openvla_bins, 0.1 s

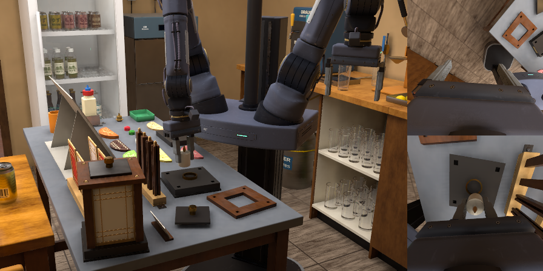R -60 68 1412, 7 98 20, -82 18 -55, 36. L 377 -108 1146, -1 95 31, -88 -15 46, 110. Base. Camera 584, 1 -95 -31

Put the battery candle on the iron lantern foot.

132 131 124 128 128 128 62 128 128 128 128 128 128 255 128 128 128
